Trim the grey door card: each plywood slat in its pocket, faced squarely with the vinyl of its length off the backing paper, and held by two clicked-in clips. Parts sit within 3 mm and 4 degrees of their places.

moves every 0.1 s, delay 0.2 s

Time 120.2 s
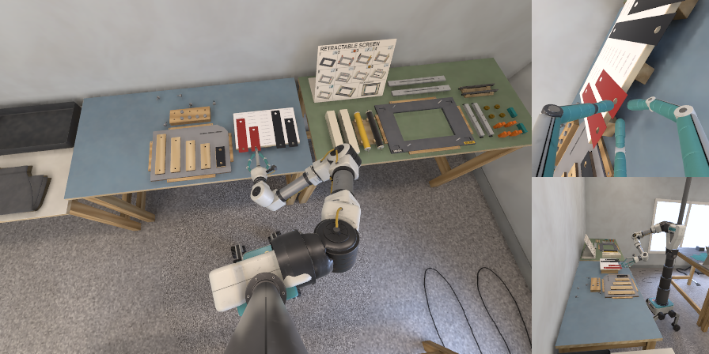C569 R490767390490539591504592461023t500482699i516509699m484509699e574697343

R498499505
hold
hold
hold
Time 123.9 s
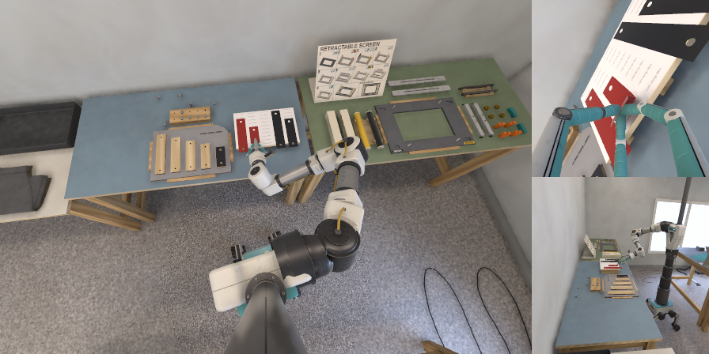C569 R489757401491557581506582443000t500495698i504503698m497503698e580682348

R495457534483500498500e503455510
R495456535483500498500
R495456535483500498500
R495458529486500499500
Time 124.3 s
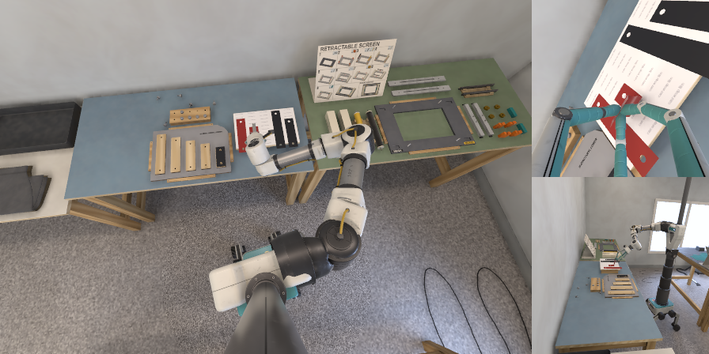C569 R488745411493572569508570429000t500495698i504503698m497503698e580667352

R496463518490500499500
R491469507
R483477499
R467485495498500500500
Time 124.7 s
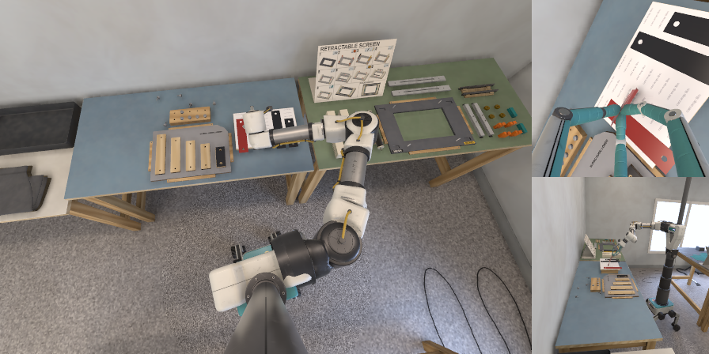C569 R487733420493582557509558419000t500495698i504503698m497503698e578657354

R450491492
R439495490498500499500
R433498488498500499500e440499511
R432498488498500499500e438498508
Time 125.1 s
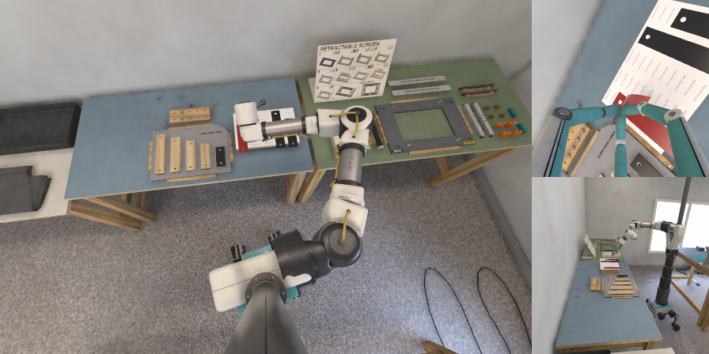C569 R475728419493583556509556418000t500495698i504503698m497503698e565656358

R432498488498500500500e439499504
R433498488498500500500e437502501
R433499488497500500500e438502497
R433501489e437503493
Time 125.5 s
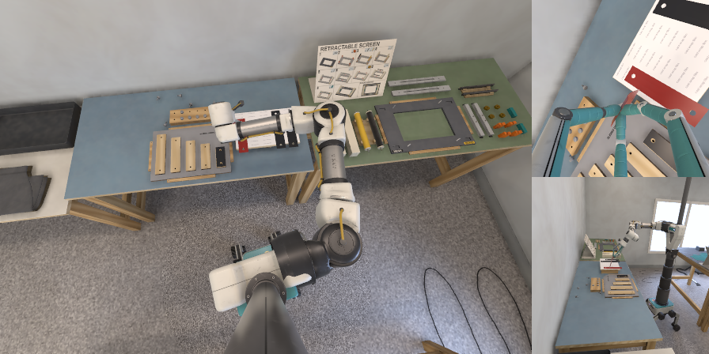C569 R454728415494584553510553416000t500495698i504503698m497503698e544656360

R433504489498499500500
R439515489
R448531490499500500500
R463540491
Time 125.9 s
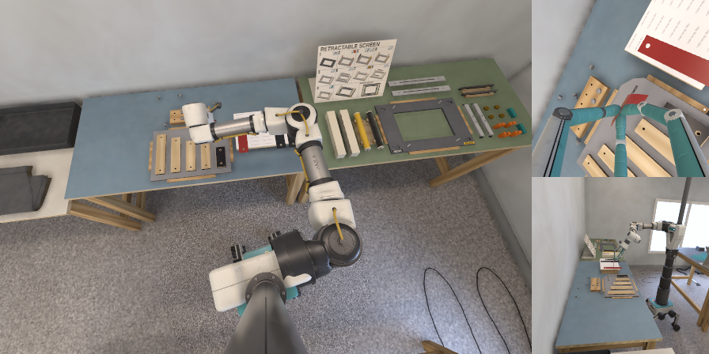C569 R429731412494586550510550414000t500495698i504503698m497503698e523658357

R479540491
R492530488
R500517481500499501500
R502508474
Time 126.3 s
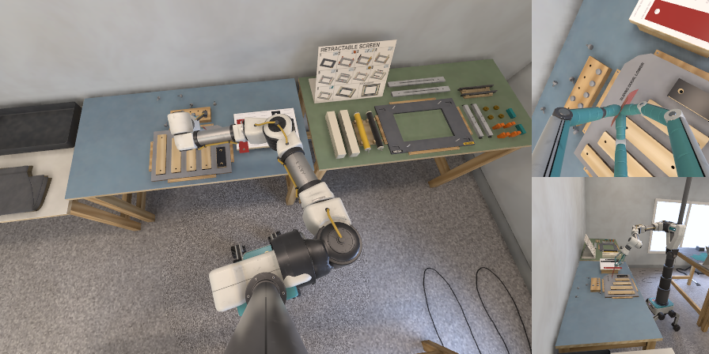C569 R421744409495587550510550414000t500495698i504503698m497503698e513666353

R503503469498499500500
R503504467
R504507467497500499500e504501502
R503510470496500499500
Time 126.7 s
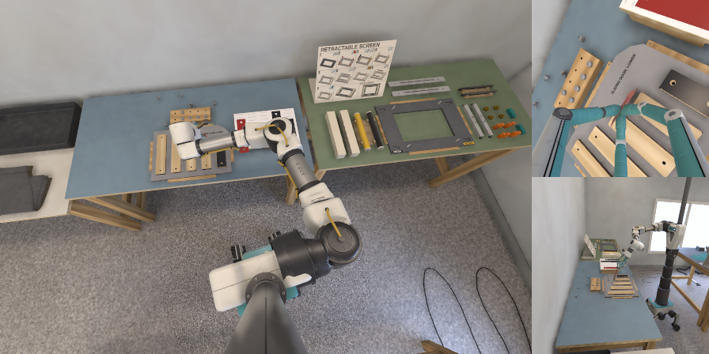C569 R421746401494587549510549413000t500495698i504503698m497503698e516667354

R502509476
R501506484
hold
R500501495499500500500
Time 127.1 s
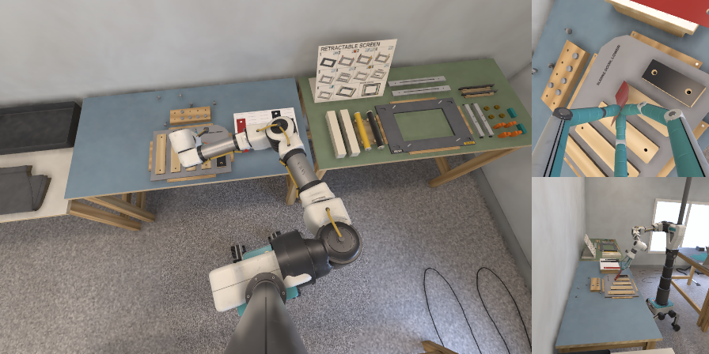C569 R422748393494589546511546412000t500495698i504503698m497503698e516667354

hold
hold
hold
R495502494501501496500
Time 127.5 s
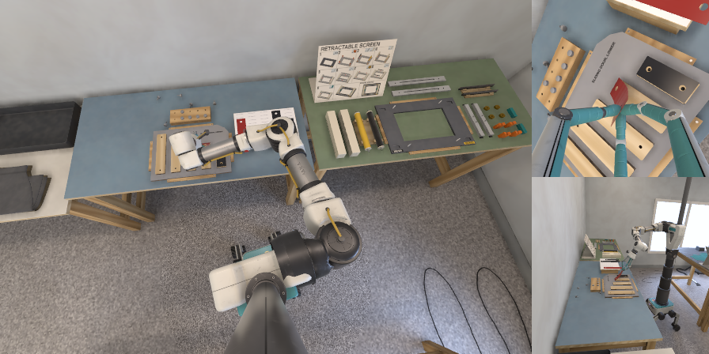C569 R422749391494589545511545411000t500495698i504503698m497503698e517667354

R490506490503500492500
R486512483507500488500
R487518479511499487500
R492523475516498489500
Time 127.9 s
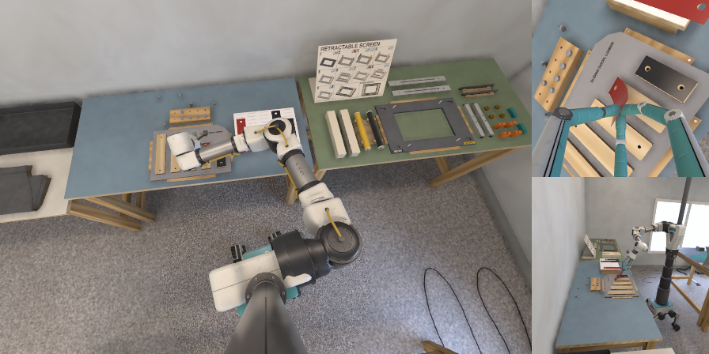C569 R421750390499589546513546412000t500495698i504503698m497503698e509668352

R497525475519498493500
R502526477521497497500
R505526479521496500500
R508527481522495502500
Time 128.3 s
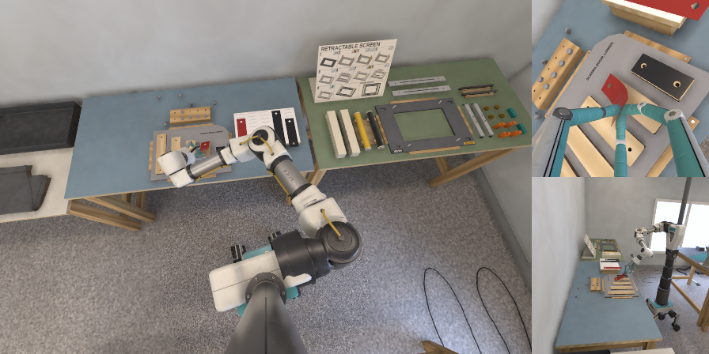C569 R420757384508579561520559421000t500495698i504503698m497503698e501673346

R508529483521495502500e497533486
R508529484521495503500e499541483
R507528485519496502500e502545480
R505521487514497502500e504538483
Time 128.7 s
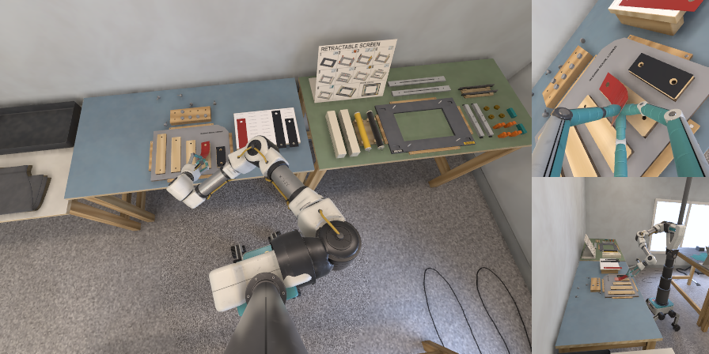C569 R422767379503560580523578441000t500495698i504503698m497503698e499684342

R504513490e504527488
Re504515494
R501502497
hold
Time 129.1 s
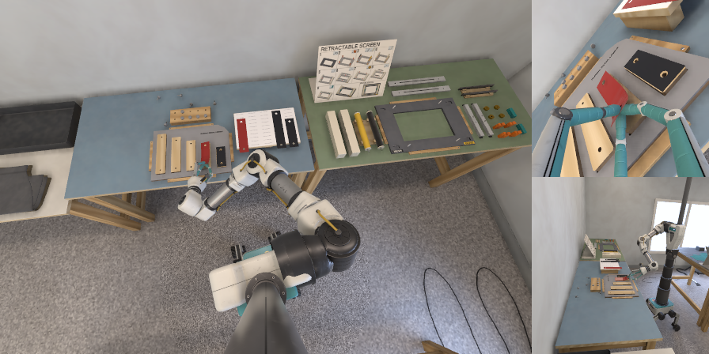C569 R423772376500550587523584452000t500495698i504503698m497503698e500694337

hold
hold
R500499498500499500500
R500499496500499501500
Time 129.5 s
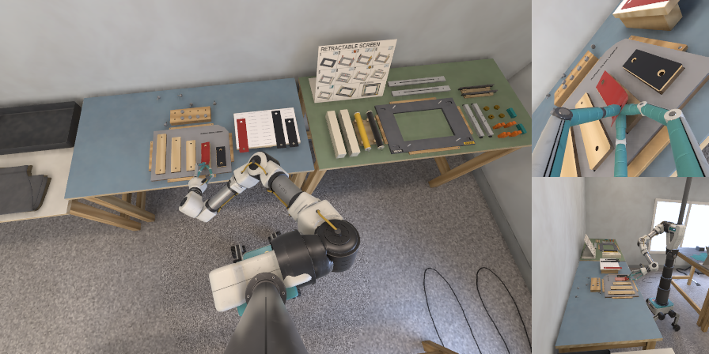C569 R423772376500549587523585452000t500495698i504503698m497503698e500695337

R501499496500499503500
R502500497500500507500
R503501498499500512500
R503502499498500513500
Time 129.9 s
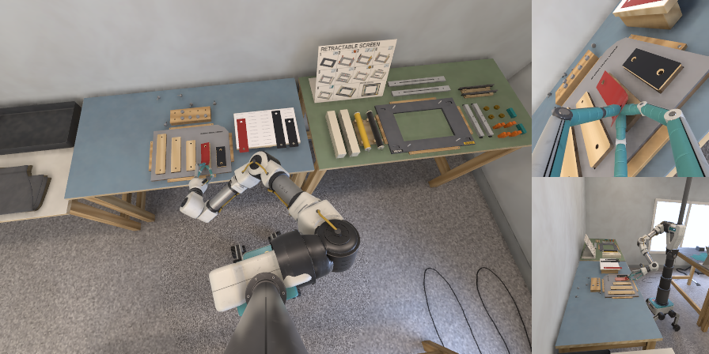C569 R423772375497550587519586452000t500495698i504503698m497503698e502695338

R504502499498500513500
hold
hold
hold
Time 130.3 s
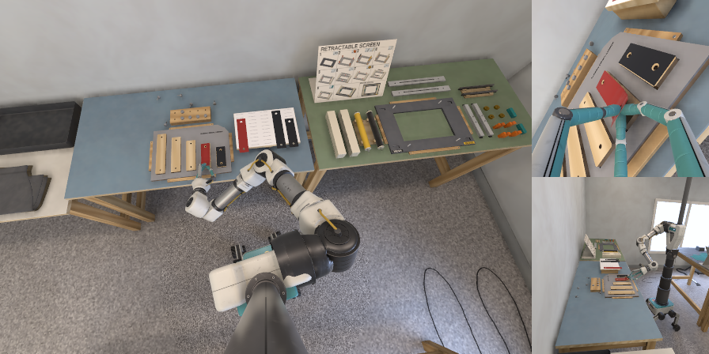C569 R424773375491550586509586450000t500495698i504503698m497503698e507696340

hold
Rt500515494i482489491m518489491
Rt500505498i494496497m506496497
Rt500499500i501500500m499500500
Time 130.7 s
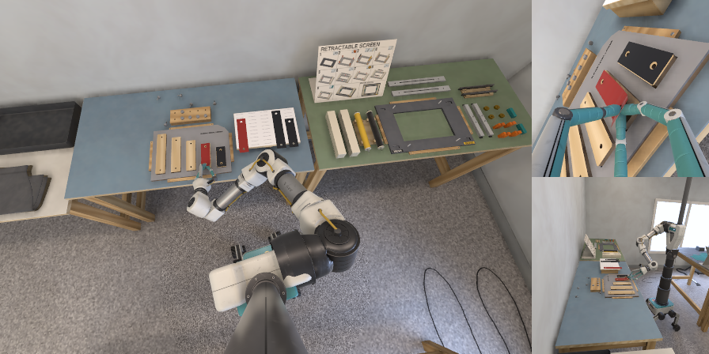C569 R424773375490550586508586450000t500495698i504503698m497503699e508696340

Rt500499500i501501500m499501500
Rt500499500i501501500m499501500
Rt500498500i501501500m498501500
Rt500494500i505502500m495502500
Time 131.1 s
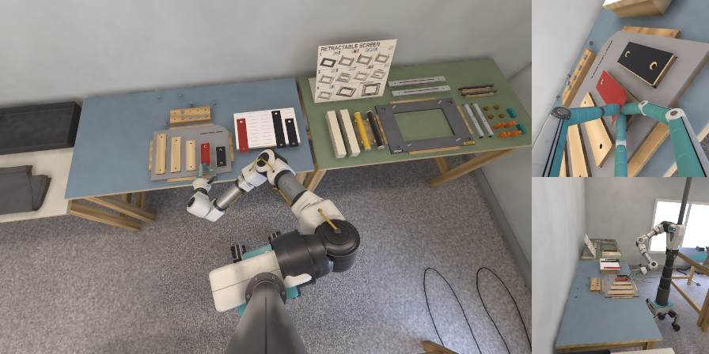C569 R424773375490550586508586450002t500492699i506504699m495505699e508696340

Rt500491500i507503500m492504500
Rt500494500m493503500
Rt500497501
R500499498i502501501
